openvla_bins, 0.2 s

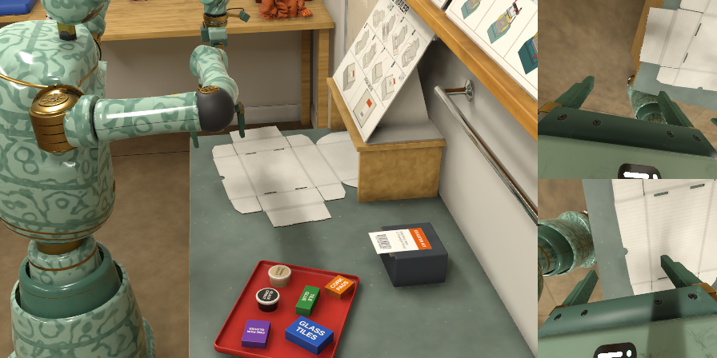R -127 -106 1824, 8 82 57, 95 -23 20, 110. L -144 -328 2060, 2 87 50, 15 49 -86, 110. Base. Camera 933, -3 -87 -50

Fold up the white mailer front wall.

122 131 123 120 129 137 255 128 128 128 128 128 128 255 128 128 128
